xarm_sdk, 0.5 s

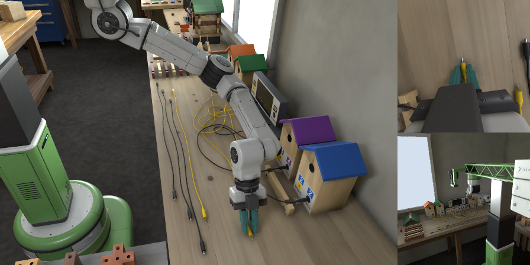R 654 -500 17, 0 -43 -91, -100 1 0, 17. Base. Camera 422 -940 712, 15 79 -60, 98 -19 0
arm.set_servo_cartesian([653.9, -500.2, 16.8, -179.9, -25.2, -90.7])
arm.set_gripper_position(150)
base.move(0.0, 0.0, 0.0)

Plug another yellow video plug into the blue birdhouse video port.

arm.set_servo_cartesian([655.0, -499.5, 22.4, -180.0, -25.1, -89.7])
arm.set_gripper_position(0)
base.move(0.0, 0.1, 0.0)
